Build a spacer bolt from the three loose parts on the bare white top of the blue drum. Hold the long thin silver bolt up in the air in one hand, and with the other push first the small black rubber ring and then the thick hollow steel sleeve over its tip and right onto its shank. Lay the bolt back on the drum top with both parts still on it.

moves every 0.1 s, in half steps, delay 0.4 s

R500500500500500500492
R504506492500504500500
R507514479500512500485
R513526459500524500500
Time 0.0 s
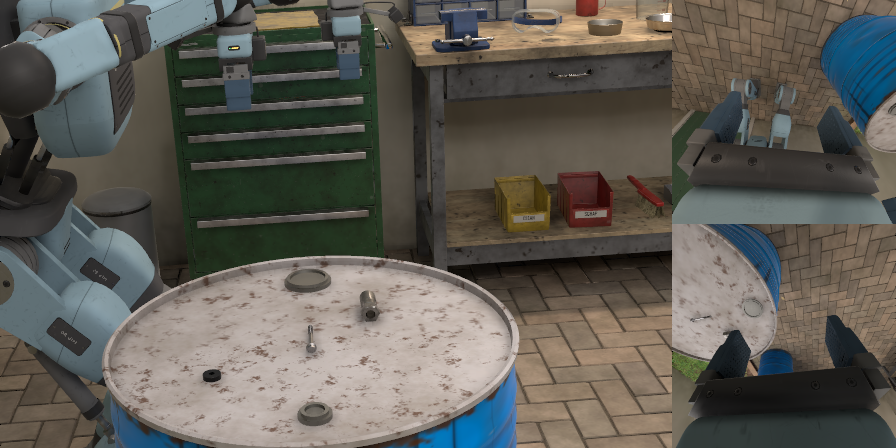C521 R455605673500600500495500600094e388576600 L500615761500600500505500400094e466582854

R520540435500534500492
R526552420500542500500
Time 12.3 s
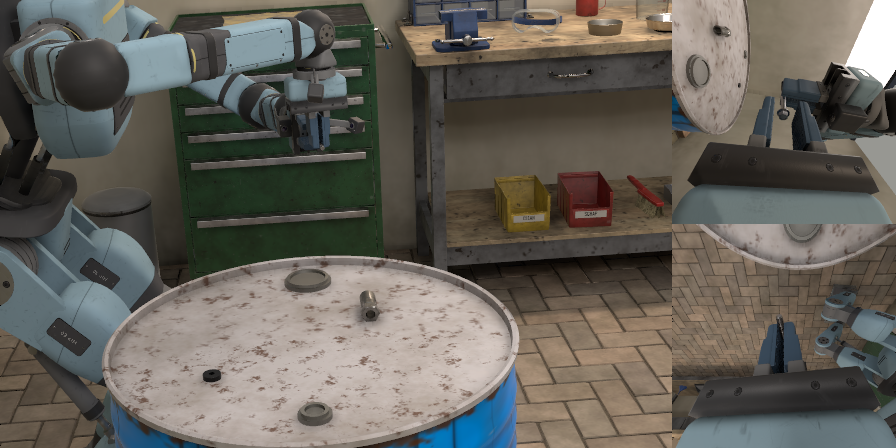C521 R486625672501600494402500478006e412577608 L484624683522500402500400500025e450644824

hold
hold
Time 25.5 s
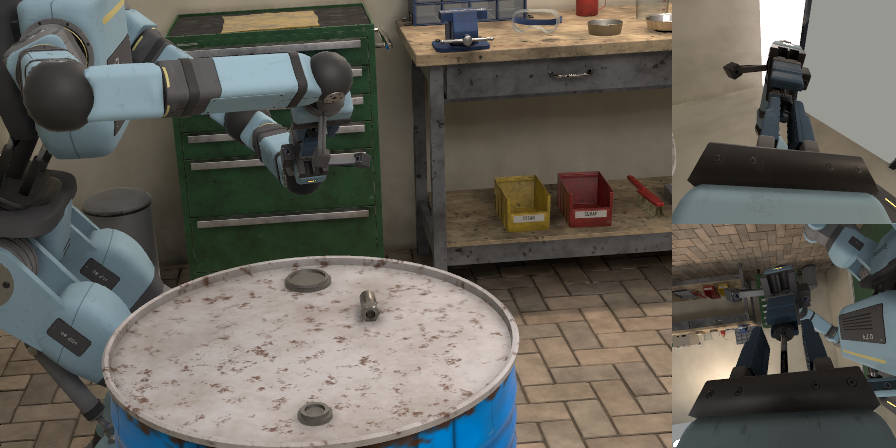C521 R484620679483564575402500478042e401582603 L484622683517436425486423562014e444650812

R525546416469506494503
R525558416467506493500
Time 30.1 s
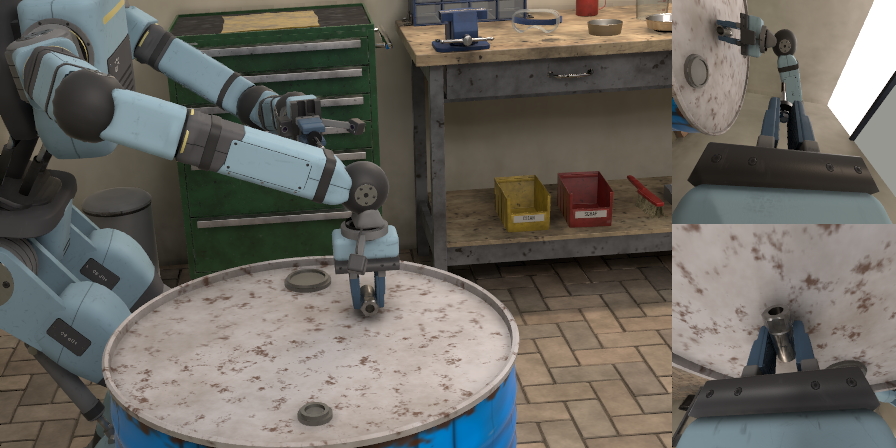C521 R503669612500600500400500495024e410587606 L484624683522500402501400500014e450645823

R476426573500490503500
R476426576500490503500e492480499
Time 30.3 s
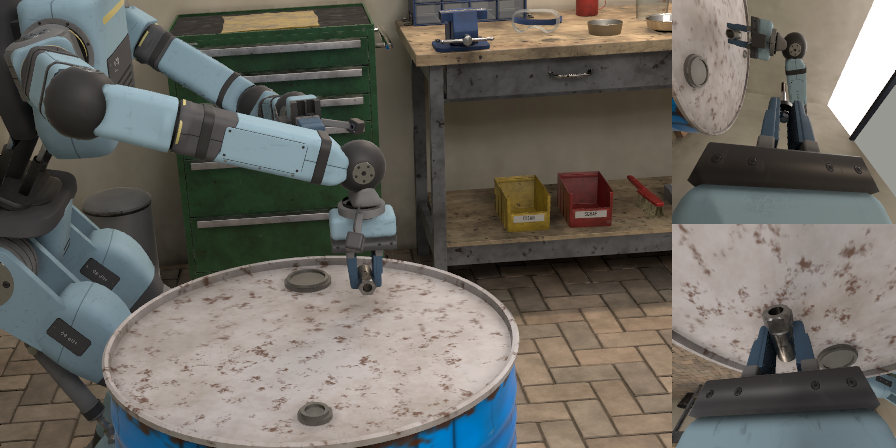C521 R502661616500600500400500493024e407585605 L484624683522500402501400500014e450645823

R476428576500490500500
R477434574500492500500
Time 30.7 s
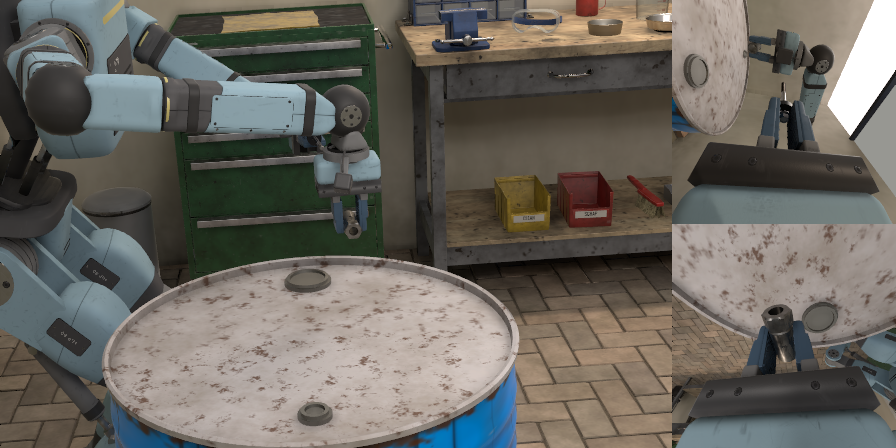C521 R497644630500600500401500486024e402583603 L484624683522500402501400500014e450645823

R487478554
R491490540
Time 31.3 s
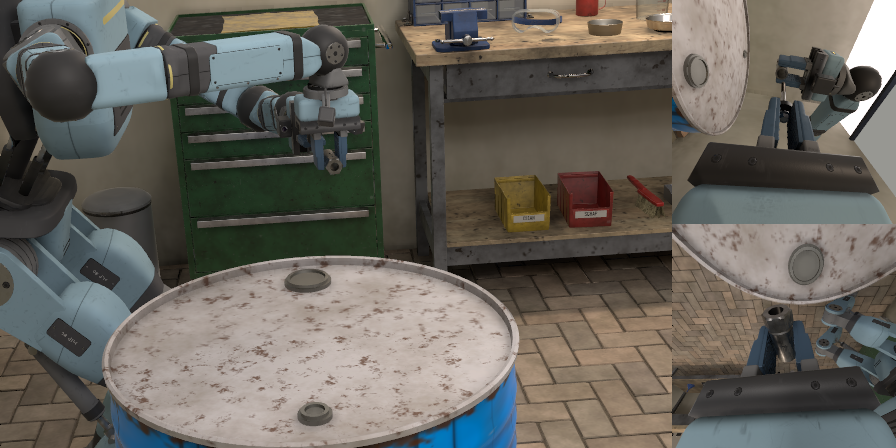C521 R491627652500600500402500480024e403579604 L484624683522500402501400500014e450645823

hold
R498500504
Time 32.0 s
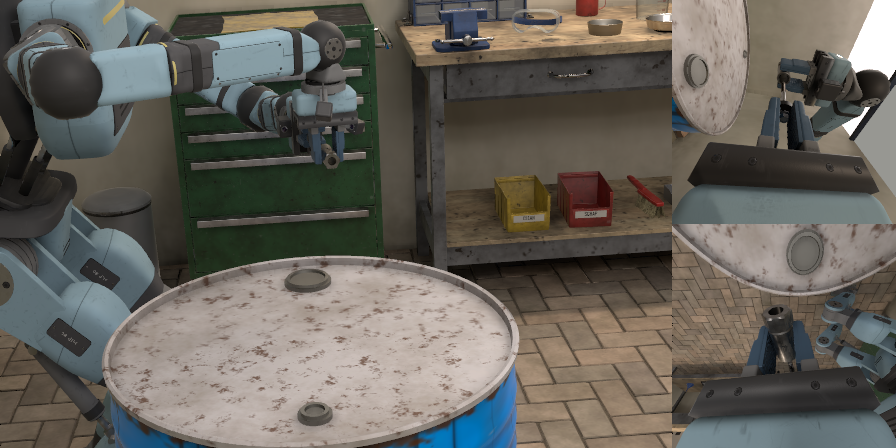C521 R490627656500600500402500480024e404578604 L484624683522500402501400500014e450645823

R490500542
R491500543
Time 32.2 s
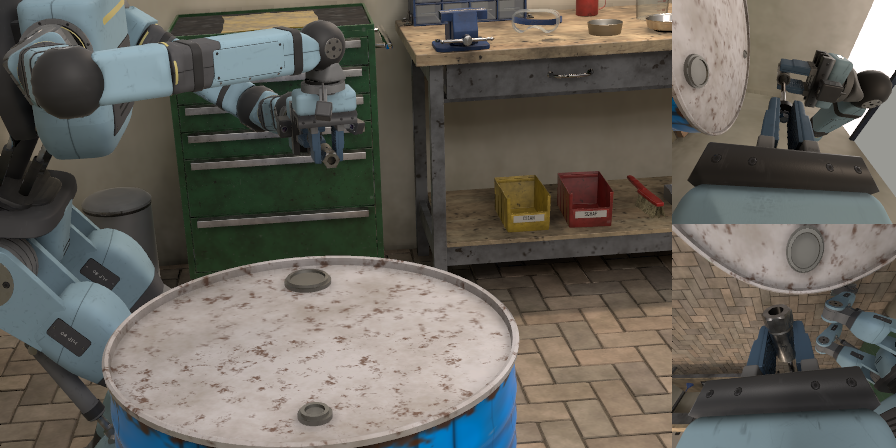C521 R489627657500600500402500480024e405578605 L484624683522500402501400500014e450645823

R492498542
R492498537
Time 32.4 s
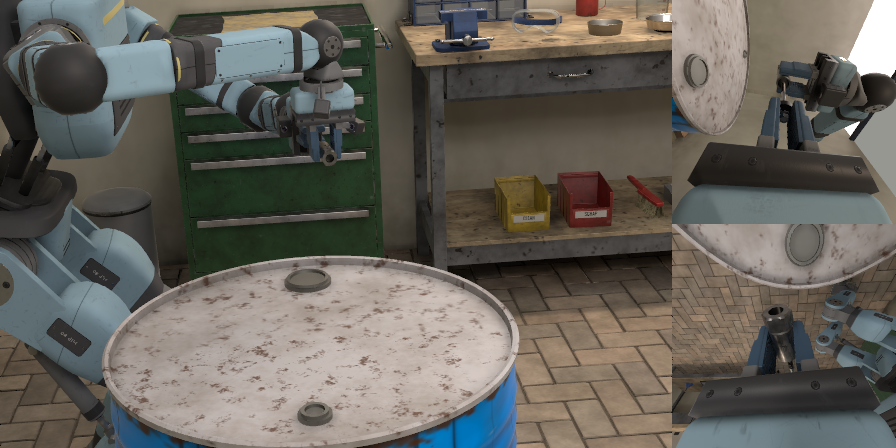C521 R488626662500600500402500480024e406576606 L484624683522500402501400500014e450645823

R492500529
R495500519
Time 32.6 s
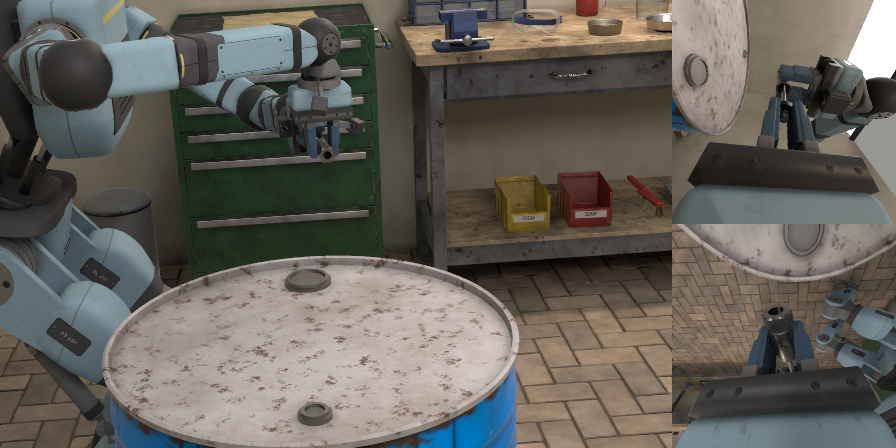C521 R488627665500600500402500480024e407576606 L484624683522500402501400500014e450645823

R497498512
R499498508
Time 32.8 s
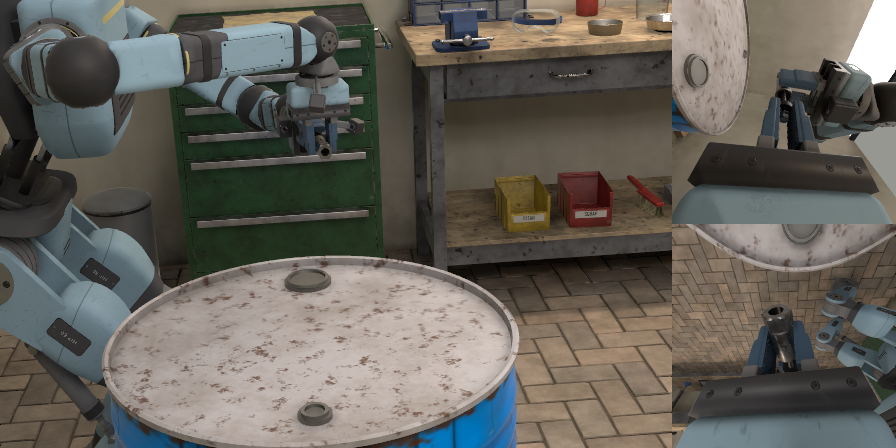C521 R487627670500600500402500480024e409575607 L484624683522500402501400500014e450645823

hold
hold
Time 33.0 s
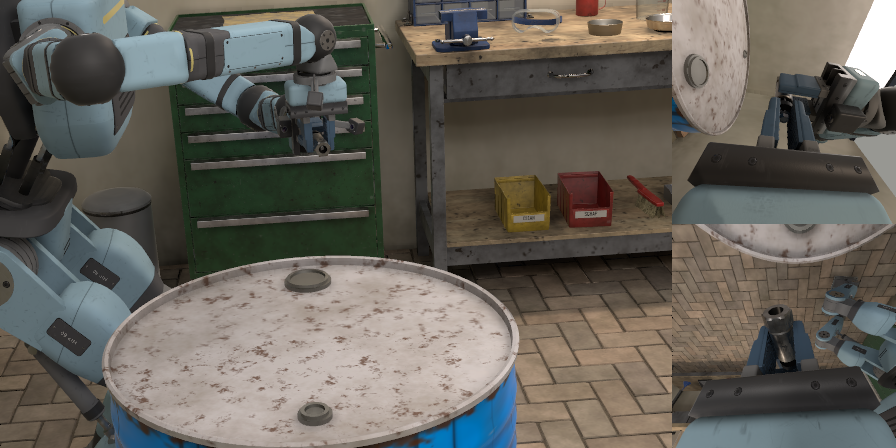C521 R486627674500600500402500480024e411575608 L484624683522500402501400500014e450645823

hold
L499500498500500500521
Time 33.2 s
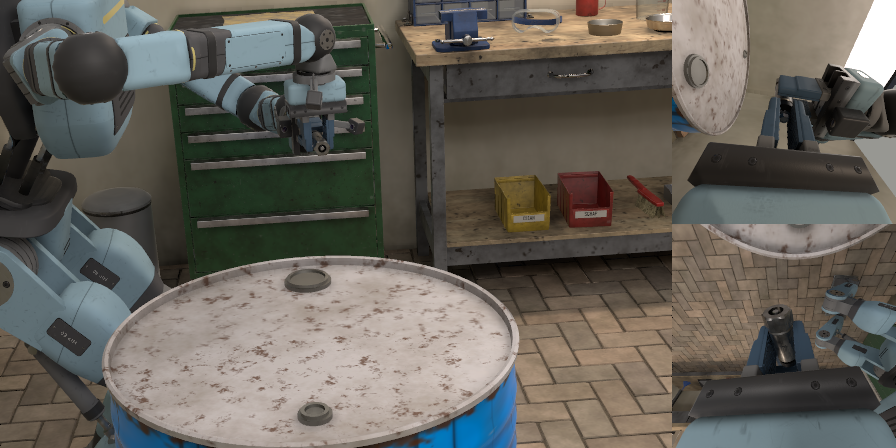C521 R486627675500600500402500480024e412575608 L484624683522500402501400500014e450645823

hold
hold
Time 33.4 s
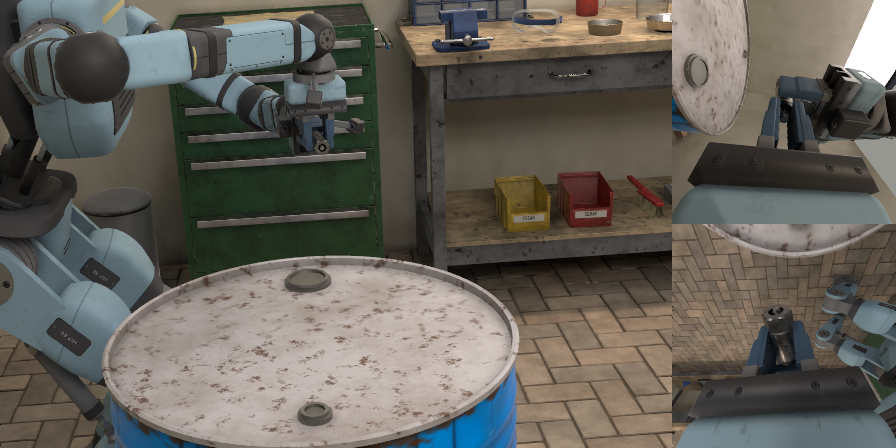C521 R486627675500600500402500480024e412574608 L484624683522500402501400500014e450645823

hold
hold
hold
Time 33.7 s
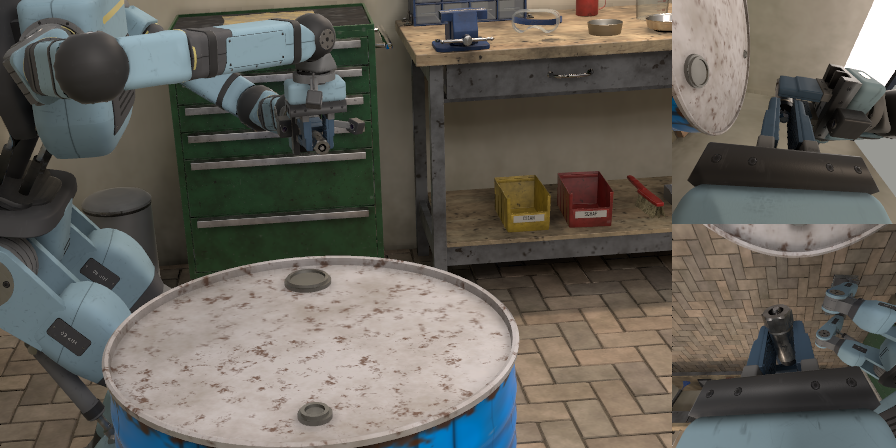C521 R486627675500600500402500480024e412574608 L484624683522500402501400500014e450645823

R500498497 L499500506500500500505
R501500489 L499500511
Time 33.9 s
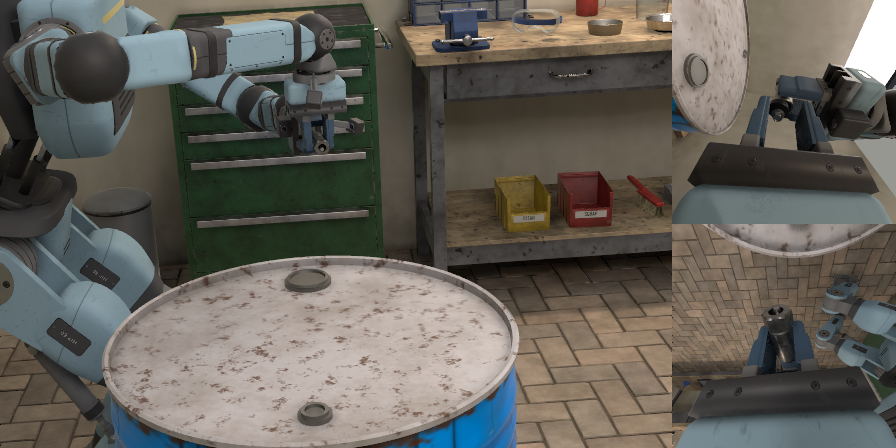C521 R486627675500600500402500480024e412574608 L484624683522500402501400500035e449645823

R506506475 L495500522500500500505
R512516454 L492500535
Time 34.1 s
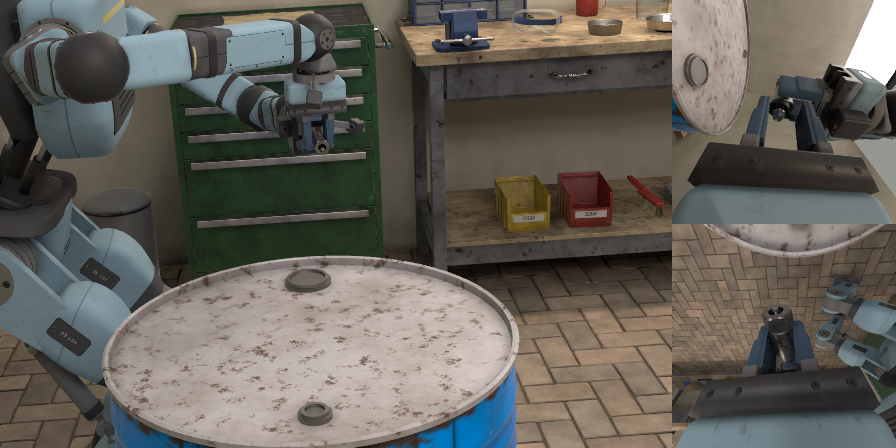C521 R486627675500600500402500480024e412574608 L484624683522500402501400500035e449645823

R517528435e478514489 L489500544500500500505
R520538423e474514487 L487500548
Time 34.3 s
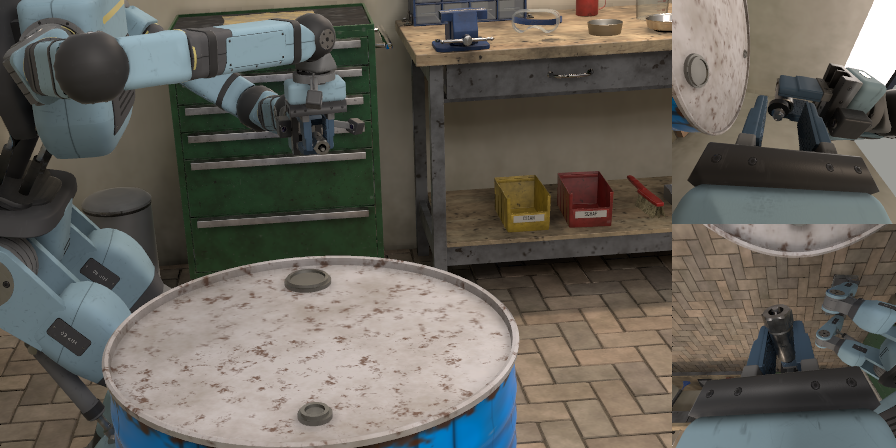C521 R486627675500600500402500480024e412574608 L484624683522500402501400500040e449645823

R524544414e474516487 L488500546
R524548412 L490500539
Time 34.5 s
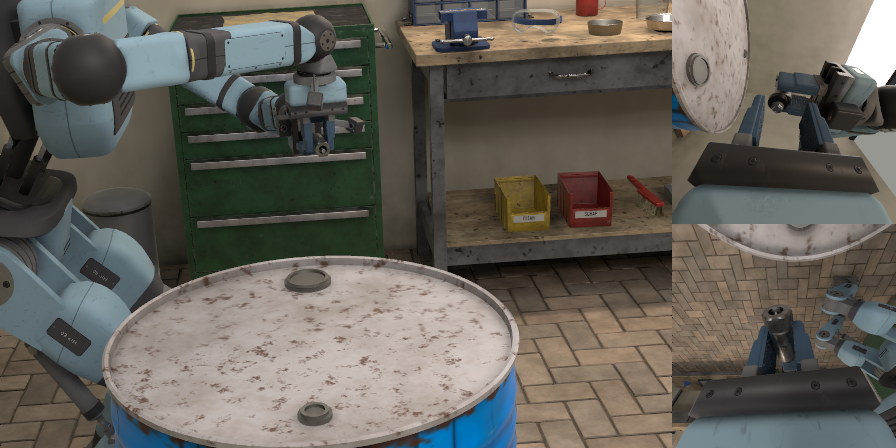C521 R486627673500600500402500480024e411575608 L484624685522500402501400500045e449647825

R524548412 L494500528
R524548412 L497500515
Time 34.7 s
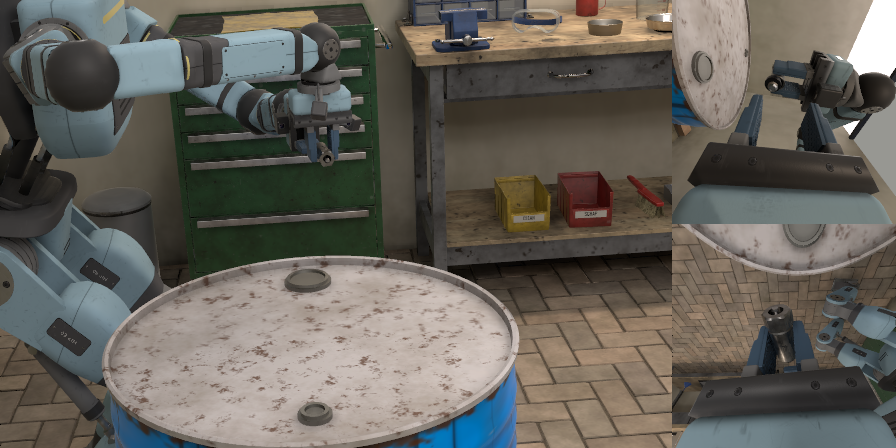C521 R488630666499600500402499480024e408577606 L482624690522500402501400500050e448649829

R523548410499500498500 L498500507
R526548410
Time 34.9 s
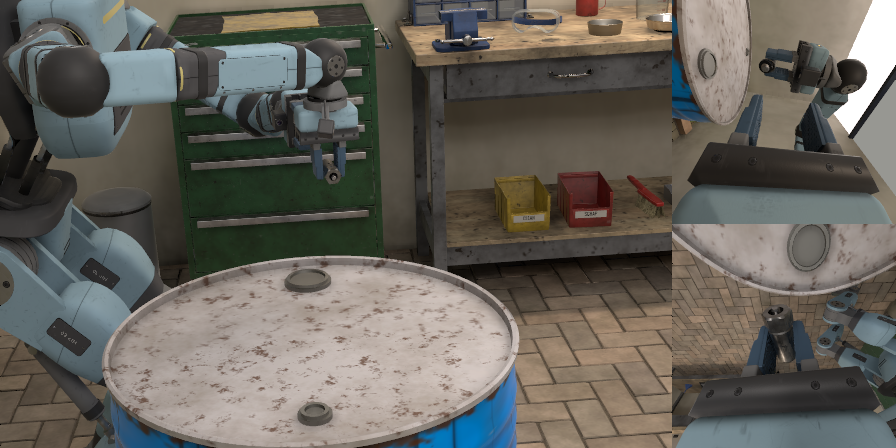C521 R491635656499600500402499480024e406579605 L481624696522500402501400500050e448651834

R525550413
R524552414e511504504
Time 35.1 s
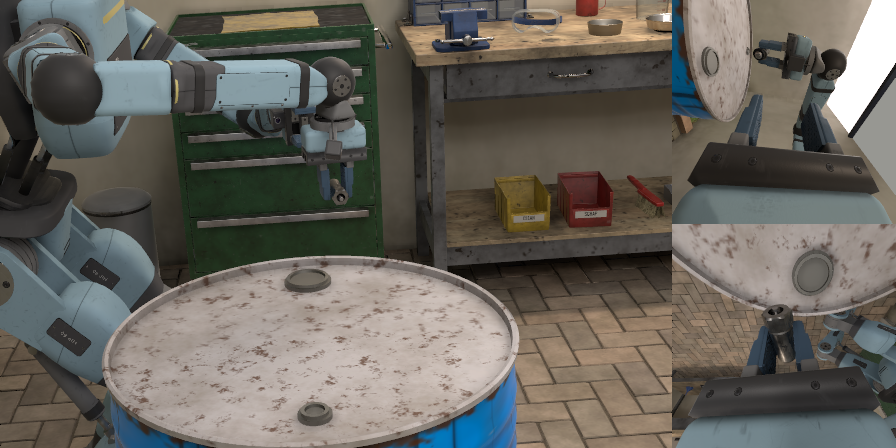C521 R494642644499600500402499480024e403582604 L480624699522500402501400500050e447653838

R522556421
R522558434
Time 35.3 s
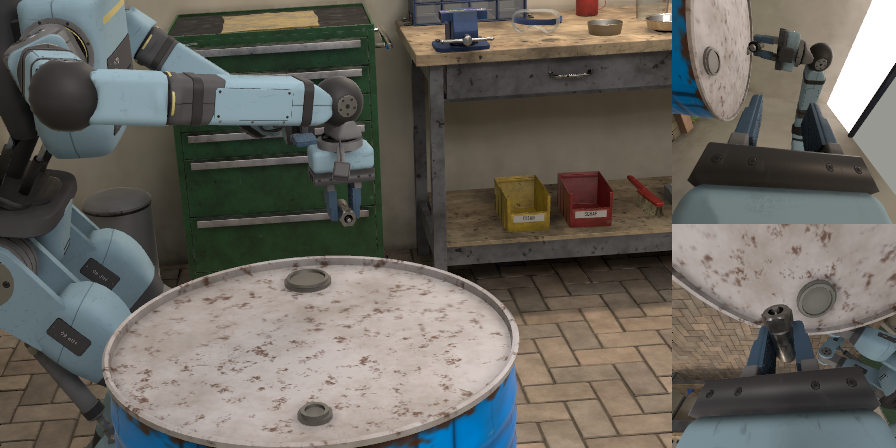C521 R496646637499600500402500480024e403583604 L480624700522500402501400500050e447653838

R514558450
R509550470
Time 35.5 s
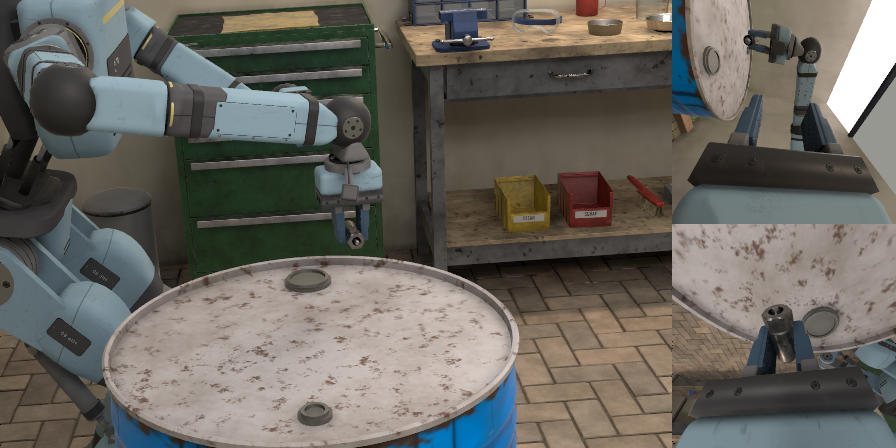C521 R498652627500600500402500480024e404584604 L480624700522500402501400500050e447653838

R504538486
R502526496
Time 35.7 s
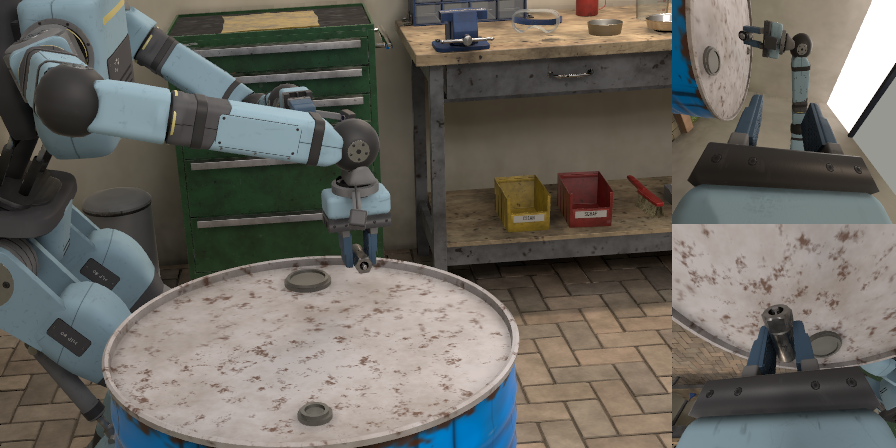C521 R501658618500600500402500480024e405585604 L480624700522500402501400500050e447653838

R501518502
R501510502
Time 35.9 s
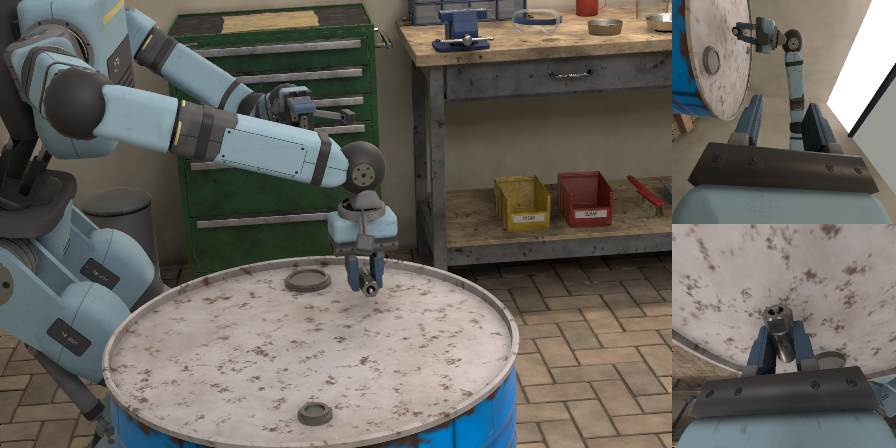C521 R502665612500600500402500480024e408586605 L480624700522500402501400500050e447653838

R500504500
hold
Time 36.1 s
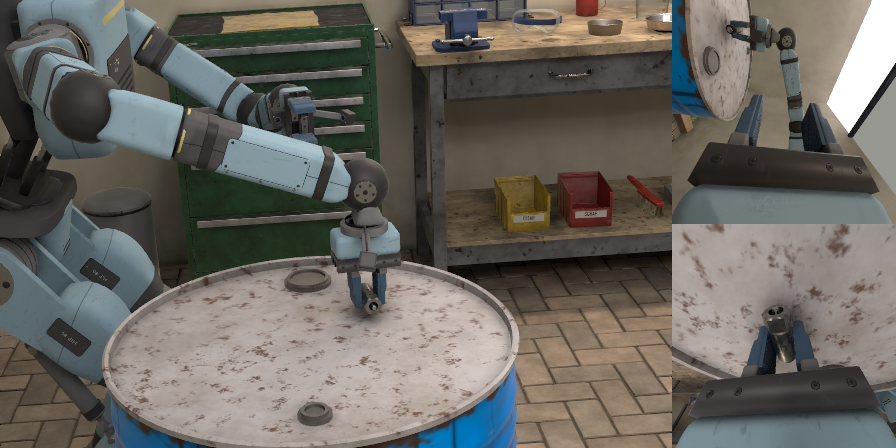C521 R503670610500600500402500480024e409588606 L480624700522500402501400500050e447653838

hold
R500500500500500500522
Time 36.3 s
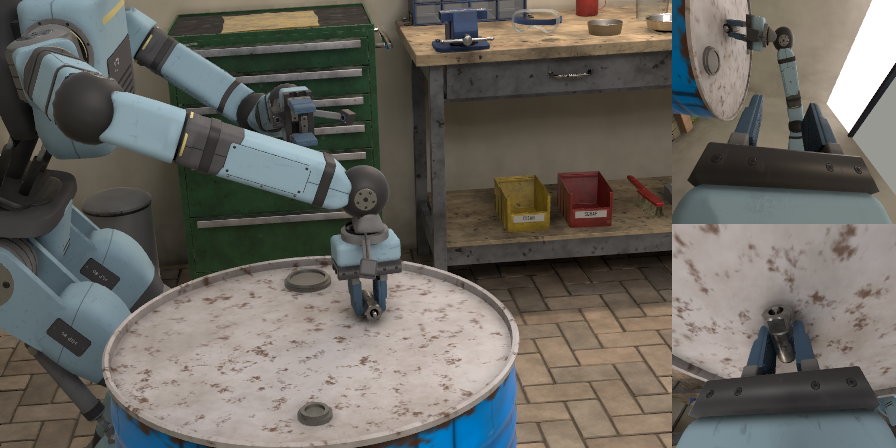C521 R503672610500600500402500480024e410588606 L480624700522500402501400500050e447653838

hold
hold
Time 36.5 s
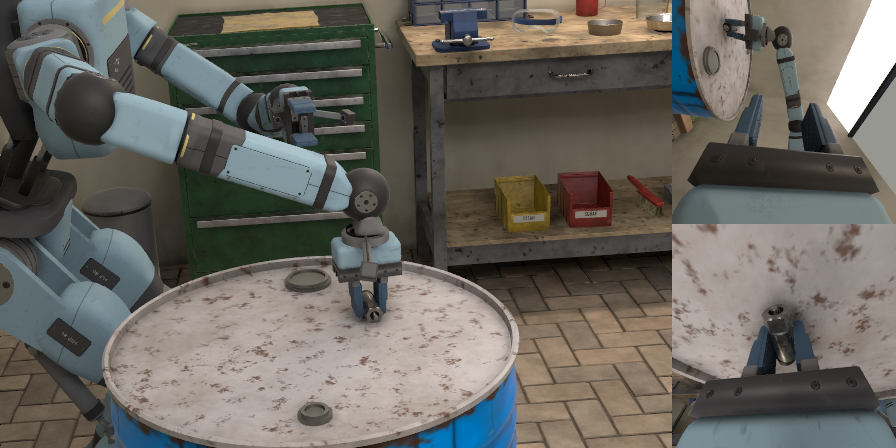C521 R503673610500600500402500480024e410588606 L480624700522500402501400500050e447653838

hold
hold
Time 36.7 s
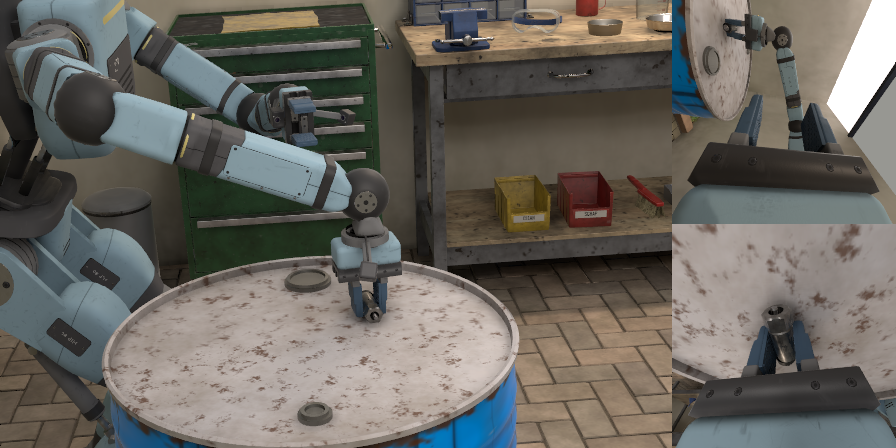C521 R503673610500600500402500480024e410588606 L480624700522500402501400500050e447653838

hold
hold
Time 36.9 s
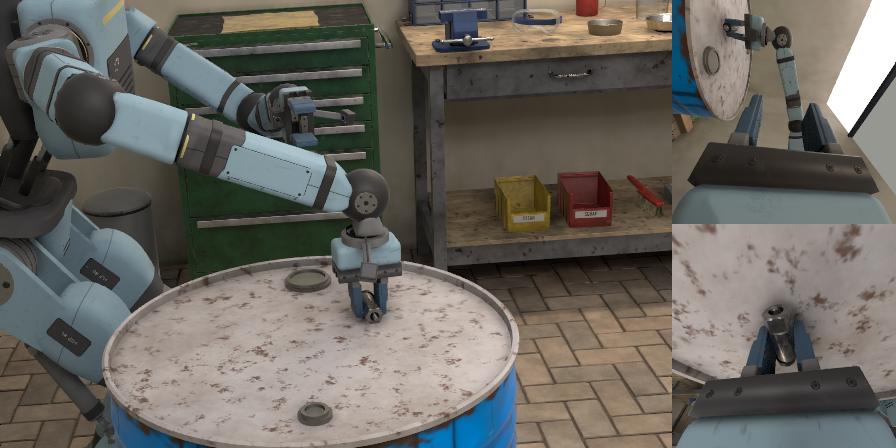C521 R503673610500600500402500480036e410588606 L480624700522500402501400500050e447653838

R500494500
R500484500
R500468500
R498452501
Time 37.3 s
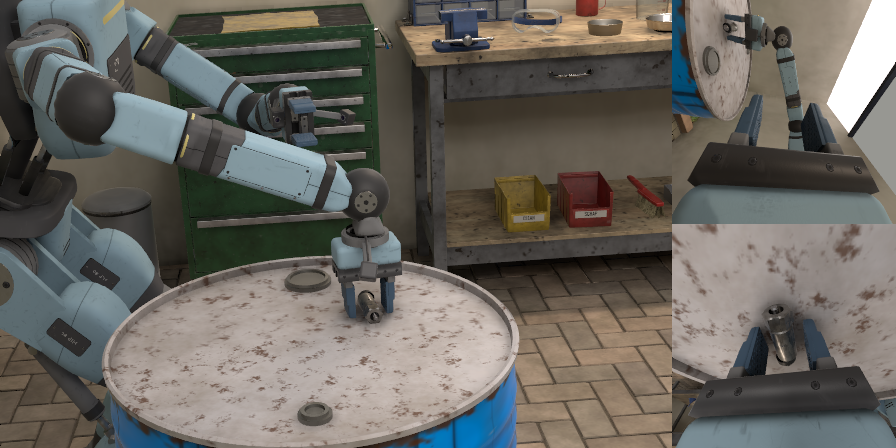C521 R503673610500600500402500480046e410588606 L480624700522500402501400500050e447653838

R500434500e485484494
R500424500e483478495
